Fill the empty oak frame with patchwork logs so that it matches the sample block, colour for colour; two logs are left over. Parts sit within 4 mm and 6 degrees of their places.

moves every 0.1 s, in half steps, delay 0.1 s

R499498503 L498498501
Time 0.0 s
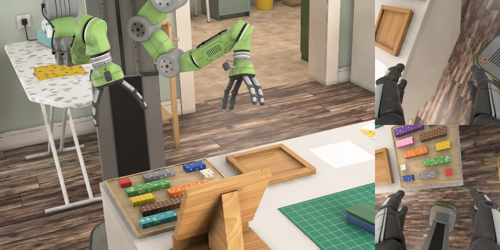C523 R441665668524596486406520473126t518426647i518574647m482574647r482426647e400636743 L537694750496588453434533568126t518574647i518426647m482426647r482574647e476671808

Rt500498499i500503499m500503499r500497499
Rt500490495i500510495m500510495r500490495
Rt500481488i500520489m500520489r500480489
Rt500477483i500524484m500524484r500476484
Rt500483485i500519486m500519486r500481486
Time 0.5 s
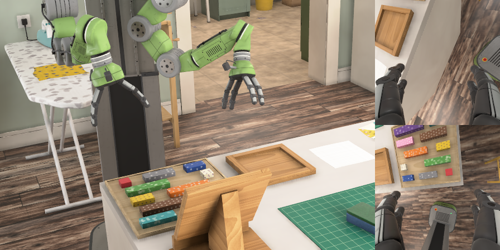C523 R441665668524596486406520473126t518416641i518584642m482584642r482416642e400636743 L537694749496588453434533568126t518574647i518426647m482426647r482574647e476671808

Rt500492492
hold
hold
R496498502497500499500t500501501i500499501m500499501r500501501
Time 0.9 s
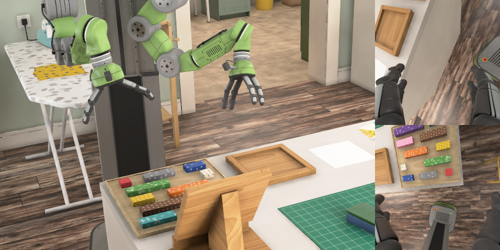C523 R441665668524596486406520473126t518399627i518602629m482602629r482398629e400636743 L537694749496588453434533568126t518574647i518426647m482426647r482574647e476671808

R493498504488502499500t500507505i500493504m500493504r500507504 L497496504
R490496507477504499500t500512510i500487508m500487508r500513508
R488494508468504499500t500512510i500487508m500487508r500513508 L498494505
R487494509462506497500t500511508i500488508m500488508r500512508 L498492505
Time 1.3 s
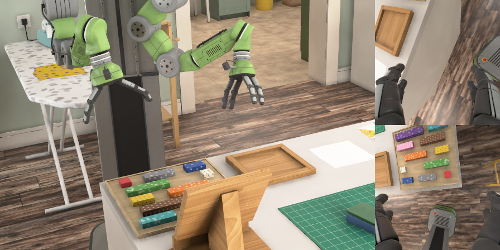C523 R440664668524594477406518473126t518406633i518595633m482595633r482405633e399640747 L537693749496588453434533568126t518574647i518426647m482426647r482574647e476670808

R487494509461506498500t500511508i500488508m500488508r500512508 L497492504
R486496507461506498500t500510507i500488508m500488508r500512508 L497494504
R487496505461506498500t500509506i500488506m500488506r500512506 L497494504
R488500506461506498500t500509503i500488504m500488504r500512504 L497492504
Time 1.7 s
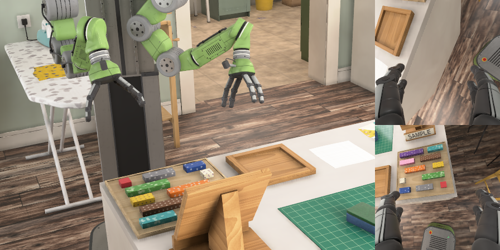C523 R437663669525584451405512472126t518421644i518580643m482580643r482420643e396653759 L537692750496588453434533568126t518574647i518426647m482426647r482574647e476670808

R485500506461506498500t500509501i500488501m500488501r500511501 L497492504
R485500506461506495500i500489500m500489500r500511500 L497490504
R485500506461504495500t500504500i500489500m500489500r500511500 L497490504
R485502506461504498500t500505500i500488500m500488500r500512500 L496492505
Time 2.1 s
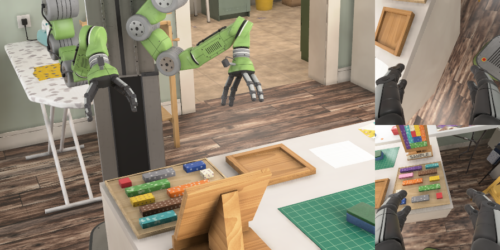C523 R435662669524566428404506474117t518432647i518564647m482564647r482435647e392664771 L537691751496588453434533568126t518574647i518426647m482426647r482574647e475669808

R482502505461506498500t500509500i500488500m500488500r500512500 L496492505
R481502503461506498500t500510500i500488500m500488500r500512500 L497490504
R481504503459504499500t500509500i500488500m500488500r500512500 L497488504
R480506501458504497500t500509500i500488500m500488500r500512500 L498490505
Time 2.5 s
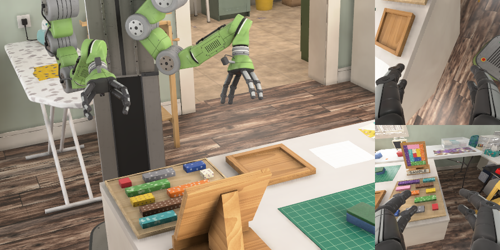C523 R431662669522543412403501476092t518442647i518550647m482550647r482450647e387674783 L536689751496588453434533568126t518574647i518426647m482426647r482574647e475668808

R479506499460506496500t500509500i500488500m500488500r500512500 L498490505
R477506499461506498500t500510500i500488500m500488500r500512500 L497490506
R475510499459506499500t500510500i500494500m500494500r500510500 L496488505
R472510499459506499500t500510500i500495500m500495500r500505500 L497488504
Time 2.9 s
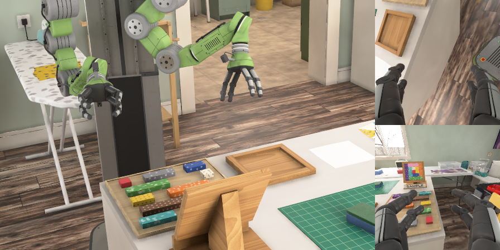C523 R427662669519515403402497480066t518453647i518535647m482535647r482465647e382680793 L536687752496588453434533568126t518574647i518426647m482426647r482574647e475667808

R470512498460506501500t500511500i500496500m500496500r500503500 L497488504
R464512496461506502500t500504500i500498500m500498500 L497488506
R461514495465504502500t500509498i500485496m500485496r500515496 L497486506
R461512495472504503500t500503500i500499500m500499500r500501500 L498488505
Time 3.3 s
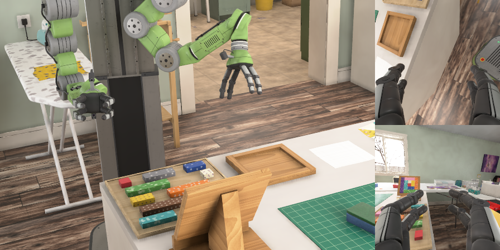C523 R420663669515487402401492486049t518465647i518530647m482530647r482470647e379687798 L535685753496588453434533568126t518574647i518426647m482426647r482574647e475665808

R460510496479504504500t500505499i500495499m500495499r500504499 L497488504
R458508497484502504500t500501501i500506502m500506502r500494502 L496488505
R456506498491500505500t500501500i500504501m500504501 L497488506
R455506501498500505500r500496501 L498488505
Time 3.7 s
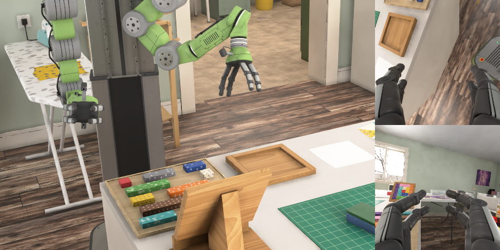C523 R412665668514471405402486489038t518471646i518525646m482525646r482475646e379691800 L535682753496588453434533568126t518574647i518426647m482426647r482574647e474663808

R454506503505500506500 L498488505
R454506503510498506500 L497488506
R454504503514496506500 L497490506
R453502504519496506500e502498508 L497490504e504502498
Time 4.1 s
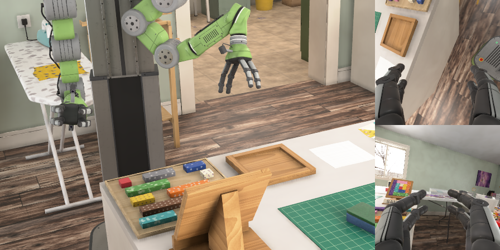C523 R403666668516475405402482488042t518471646i518528647m482528647r482472647e379691803 L535680754496588453434533568126t518574647i518426647m482426647r482574647e474661808

R454502506522496507500e505498509 L497490504e505504497
R454504506526496507500e506498503 L498490505e504502498
R454500506528496506500e505498493 L498490505
R452500507531496507500e504498482 L497492504
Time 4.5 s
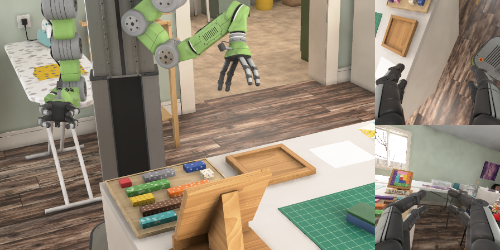C523 R394667668521491403404480481042t518471646i518529647m482529647r482471647e380691804 L534678755496588453434533568126t518574647i518426647m482426647r482574647e475662808

R454498508534496505500e501498472 L497492504
R457498509536496504500 L499492503
R455498510538496503500 L500492504
R455500510539498502500 L498492505
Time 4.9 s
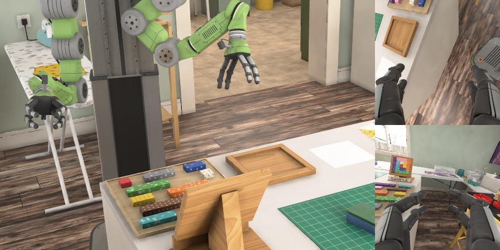C523 R384668670524515404405482474042t518471646i518529647m482529647r482471647e380691799 L534676755496588453434533568126t518574647i518426647m482426647r482574647e475660808

R457498509538500500500 L497492504
R458500510540500499500 L499494503
R458502510540504499500 L499494503
R460502509540506499500 L499494503
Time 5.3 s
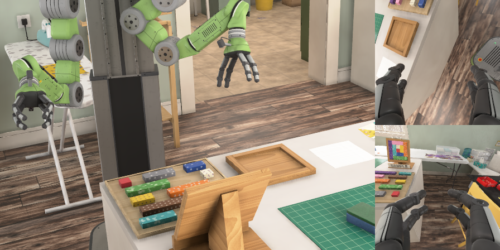C523 R375669672525540412406490469042t518471646i518529647m482529647r482471647e377689786 L534675756496588453434533568126t518574647i518426647m482426647r482574647e474659808

R466502509537508497500 L499494503
R472502510530510498500e486488464 L498496505e504506498
R483502506520508499500
R493500504 L502498504
